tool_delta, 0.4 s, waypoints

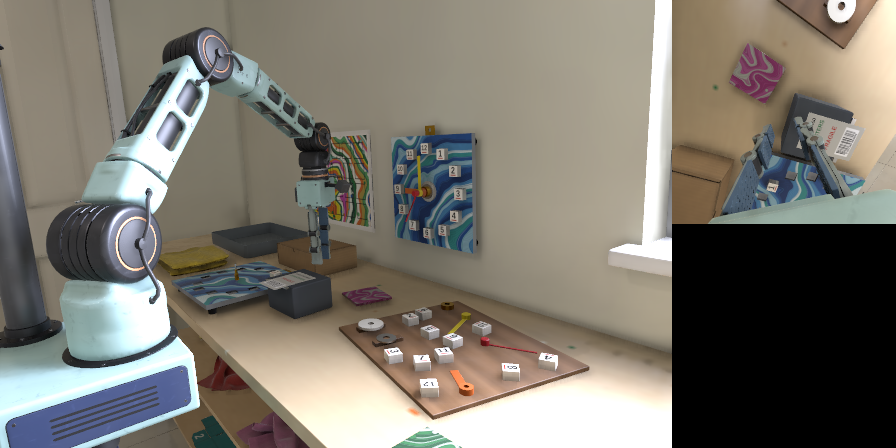R -56 280 1125, 0 100 1, -37 0 -93, 37. Base. Camera 404, -1 18 98, 100 7 0

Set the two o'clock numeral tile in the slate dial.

R637561500499500450500 B500500500
